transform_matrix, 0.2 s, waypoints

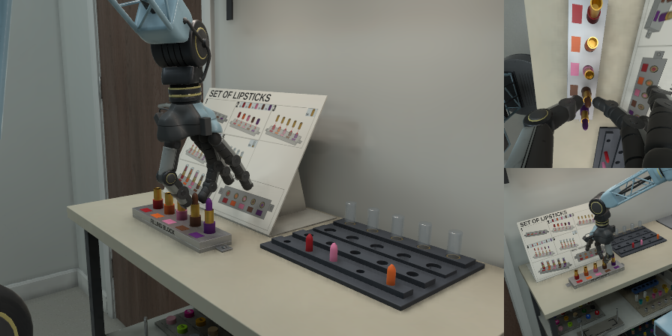R 535 219 84, 7 -1 -100, 100 -4 7, 16, tips 0 -21 176, 30 107 170, 0 18 179, -30 107 170. Camera -8 -517 327, 67 71 -21, 73 -69 0
matrix: 0.045 0.996 0.073 0.535 0.999 -0.045 -0.007 0.219 -0.004 0.074 -0.997 0.084; gripper: 0.016; thumb: 0.000 -0.021 0.176; index: 0.030 0.107 0.170; middle: 0.000 0.018 0.179; ring: -0.030 0.107 0.170

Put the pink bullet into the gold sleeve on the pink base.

matrix: 0.045 0.996 0.074 0.535 0.999 -0.045 -0.007 0.219 -0.004 0.074 -0.997 0.084; gripper: 0.022; thumb: 0.000 -0.024 0.176; index: 0.030 0.121 0.160; middle: 0.000 0.022 0.179; ring: -0.030 0.121 0.160
